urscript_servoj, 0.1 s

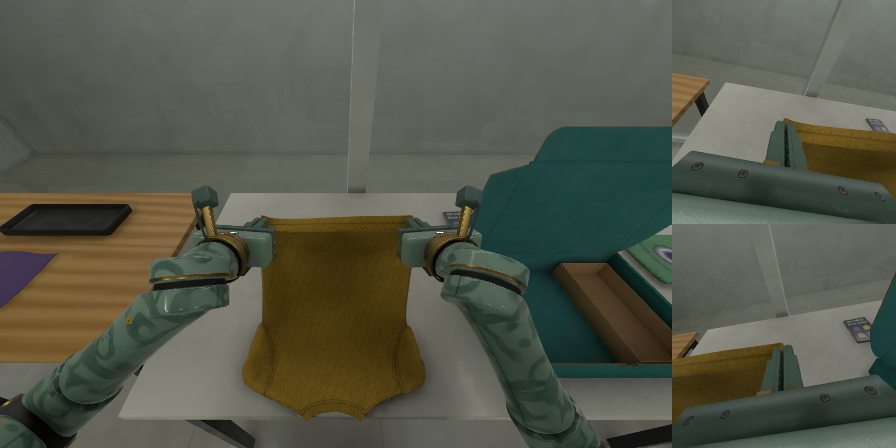R joints 22 15 -27 137 23 -100 58, 500 -146 255, 91 9 -40, 10 -100 0, 3. L joints 32 29 -40 137 28 -103 78, 501 144 253, 91 -9 -41, -10 -100 0, 2. Torso joints 343. Base. Head 0 43. Camera 147 0 585, 73 0 -68, 0 -100 0
servoj([0.3801, 0.2650, -0.4772, 2.3967, 0.4044, -1.7532, 1.0086]) # right
rq_move(249) # right
servoj([0.5666, 0.5144, -0.7040, 2.3885, 0.4903, -1.7956, 1.3554]) # left
rq_move(250) # left
set_torso([0.343])
set_base([0.000, 0.000, 0.0000])
set_head([-0.0005, 0.7490])

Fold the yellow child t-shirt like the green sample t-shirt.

servoj([0.3572, 0.2624, -0.4822, 2.4264, 0.3949, -1.7697, 1.0119]) # right
rq_move(253) # right
servoj([0.5444, 0.5132, -0.7038, 2.4185, 0.4846, -1.8193, 1.3626]) # left
rq_move(252) # left
set_base([0.009, 0.000, 0.0000])
